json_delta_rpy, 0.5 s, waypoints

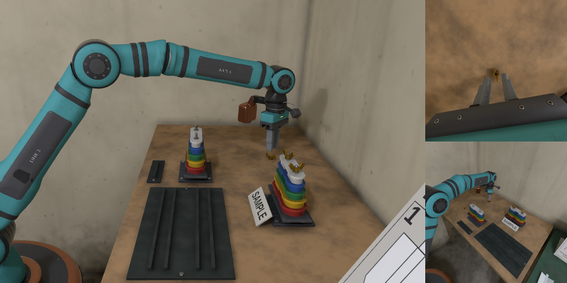R 848 407 50, 0 0 -100, -49 -87 0, 25. Camera 830 -779 465, -15 93 -33, 99 17 3

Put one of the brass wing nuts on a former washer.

{"arm": {"position": {"x": -1.3, "y": 0.9, "z": -35.9}, "rotation": {"roll": -0.1, "pitch": 0.1, "yaw": 1.5}}}
